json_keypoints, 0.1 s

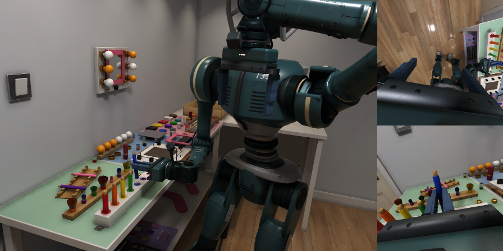R 343 -293 116, 43 -90 -6, -90 -43 -1, 12. L 379 173 438, 0 0 -100, 0 -100 0, 110. Base. Camera 894 518 556, -68 -68 -27, -71 70 5
{"right": {"points": [291.9, -184.2, 123.8, 357.7, -285.6, 116.6, 328.4, -299.4, 116.3]}, "left": {"points": [379.2, 172.9, 558.0, 379.3, 107.9, 438.0, 379.1, 237.9, 438.0]}, "base": [0.0, 0.0, 0.000]}

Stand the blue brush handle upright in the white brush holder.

{"right": {"points": [288.5, -177.5, 97.4, 348.7, -281.5, 103.6, 330.3, -290.2, 103.5]}, "base": [-0.1, 0.1, 0.000]}
